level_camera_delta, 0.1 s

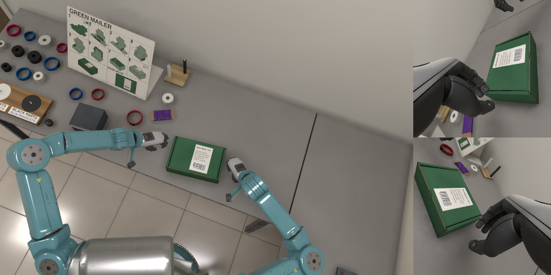R 166 1213 325, 0 100 0, -29 0 96, 26, tips 15 27 124, 21 67 125, 4 67 125. L -125 1219 432, 9 100 4, -89 10 -45, 18, tips 15 -30 125, 21 -63 125, 4 -64 126. Base. Camera 1381, 5 93 36, 100 -5 0

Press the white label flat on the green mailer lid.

R500500500500500500499t500500500i501500500m500500500 L497498502499500500501t500500500i501500500m500500500 B500500500
